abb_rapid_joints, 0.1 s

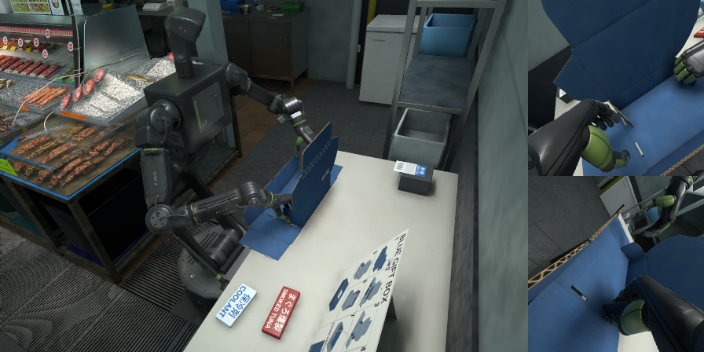R joints 24 36 -41 106 54 -52 -49, 467 -98 19, 43 1 -90, 14 99 8, 0, tips 13 36 125, 20 49 125, 4 50 124, -13 49 122, -28 50 109. L joints 25 45 -33 127 40 -81 45, 421 162 109, -6 -18 -98, -99 15 3, 51, tips 15 -14 124, 21 -80 125, 4 -80 126, -13 -81 122, -27 -82 110. Torso joints 438. Base. Camera 849 -871 870, -42 68 -60, 88 48 -7
T_ROB_R: MoveAbsJ [24.0,36.4,-41.5,106.3,53.7,-52.0,-49.0], vmax, fine, tool0;
T_ROB_R: g_MoveTo 0.0;
T_ROB_R: Set_thumb [13.1,36.3,124.8];
T_ROB_R: Set_index [20.1,48.6,124.7];
T_ROB_R: Set_middle [4.1,50.2,123.9];
T_ROB_R: Set_ring [-12.8,49.2,122.0];
T_ROB_R: Set_little [-28.3,49.8,108.9];
T_ROB_L: MoveAbsJ [25.4,44.8,-32.5,127.3,39.6,-81.3,45.4], vmax, fine, tool0;
T_ROB_L: g_MoveTo 51.1;
T_ROB_L: Set_thumb [14.9,-13.8,124.5];
T_ROB_L: Set_index [21.4,-79.7,125.2];
T_ROB_L: Set_middle [4.1,-80.2,125.6];
T_ROB_L: Set_ring [-12.8,-80.8,121.5];
T_ROB_L: Set_little [-27.3,-82.1,109.6];
Set_torso [437.7];
Set_base [0.0,0.0,0.0];

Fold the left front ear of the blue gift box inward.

T_ROB_R: MoveAbsJ [23.7,35.9,-42.1,104.4,53.5,-51.5,-49.8], vmax, fine, tool0;
T_ROB_R: Set_thumb [17.6,58.5,116.2];
T_ROB_R: Set_index [19.7,40.9,121.5];
T_ROB_R: Set_middle [4.3,48.6,123.2];
T_ROB_R: Set_ring [-12.1,46.1,120.7];
T_ROB_R: Set_little [-27.5,48.7,108.5];
T_ROB_L: MoveAbsJ [16.6,57.4,-22.8,127.9,56.9,-70.9,38.3], vmax, fine, tool0;
T_ROB_L: g_MoveTo 51.2;
T_ROB_L: Set_thumb [14.9,-12.8,124.5];
T_ROB_L: Set_index [20.8,-79.3,125.2];
T_ROB_L: Set_middle [4.7,-80.3,125.8];
T_ROB_L: Set_ring [-12.8,-80.7,121.5];
T_ROB_L: Set_little [-27.3,-83.1,109.6];
